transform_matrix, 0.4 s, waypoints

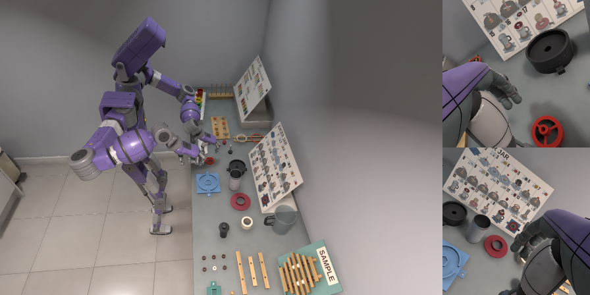R 292 -391 1192, 0 0 -100, 100 0 0, 56, tips 15 11 124, 24 82 125, 6 82 126, -10 40 66. L 399 -92 939, -1 0 -100, -100 -8 1, 59, tips 15 -10 125, 24 -83 125, 6 -84 126, -10 -40 66. Base. Camera 310 -1147 2070, 10 69 -72, 99 -10 4
right matrix: 0.002 1.000 0.001 0.292 1.000 -0.002 0.004 -0.391 0.004 0.001 -1.000 1.192; gripper: 0.056; thumb: 0.015 0.011 0.124; index: 0.024 0.082 0.125; middle: 0.006 0.082 0.126; ring: -0.010 0.040 0.066
left matrix: 0.077 -0.997 -0.006 0.399 -0.997 -0.077 0.004 -0.092 -0.005 0.006 -1.000 0.939; gripper: 0.059; thumb: 0.015 -0.010 0.125; index: 0.024 -0.083 0.125; middle: 0.006 -0.084 0.126; ring: -0.010 -0.040 0.066
base: 0.000 0.000 0.000

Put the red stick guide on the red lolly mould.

right matrix: 0.001 1.000 0.001 0.292 1.000 -0.001 0.005 -0.391 0.005 0.001 -1.000 1.192; ring: -0.010 0.040 0.065
left matrix: 0.077 -0.997 -0.003 0.400 -0.997 -0.077 -0.001 -0.107 0.001 0.003 -1.000 0.919; gripper: 0.060; index: 0.024 -0.084 0.125
